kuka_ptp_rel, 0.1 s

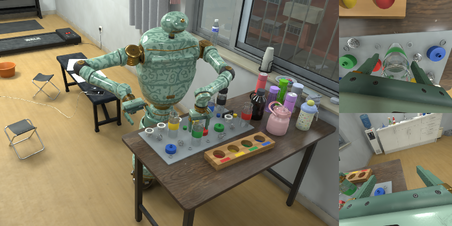R joints 70 83 -75 129 12 -36 -88, 559 -310 975, 92 25 -30, 26 -97 -1, 110. L joints 96 5 -90 66 118 -106 92, 573 7 867, 0 0 -100, -3 -100 0, 88. Torso joints 247. Base. Camera 1799 -671 1840, -78 32 -54, 34 94 6

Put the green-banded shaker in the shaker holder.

L: PTP_REL {A1 -0.03, A2 -0.06, A3 0.01, A4 -0.15, A5 -0.02, A6 0.01, A7 -0.09}
L: GRIP(48.0)
